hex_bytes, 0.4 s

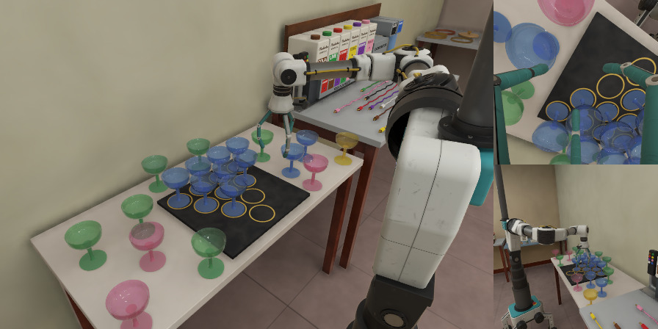R 117 609 1049, 0 100 -1, -66 0 -75, 99, tips 0 -56 199, 48 28 200, -48 28 200. Base. Camera 771, 0 55 84, 100 0 0

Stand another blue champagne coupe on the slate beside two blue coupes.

7EF49986C8097FF97F6EC800800800800800800800800800800800800
